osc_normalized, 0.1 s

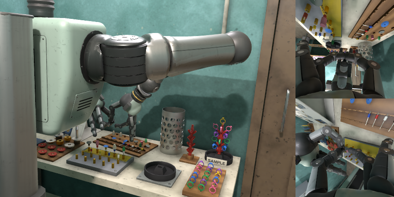R 451 -4 145, 1 64 -77, 9 -76 -64, 16, tips 0 -18 145, 23 96 135, 0 16 147, -23 102 129. L 450 14 125, 1 -71 -71, 100 1 0, 0, tips 0 9 128, 23 -93 137, 0 -4 130, -23 -93 137. Base. Camera -531 -540 500, 91 36 -22, 38 -92 5

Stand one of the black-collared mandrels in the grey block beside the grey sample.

[0.000, 0.000, 0.000, 0.000, 0.000, 0.000, 0.79, 0.000, 0.018, -0.005, 0.000, 0.016, -0.011, 0.000, -0.018, 0.000, 0.000, 0.000, 0.000, 0.000, 0.000, 0.000, 0.000, 0.000, 0.000, 1.00, 0.000, 0.000, 0.000, 0.000, 0.000, 0.000, 0.000, 0.000, 0.000, 0.000, 0.000, 0.000, 0.000, 0.000, 0.000]
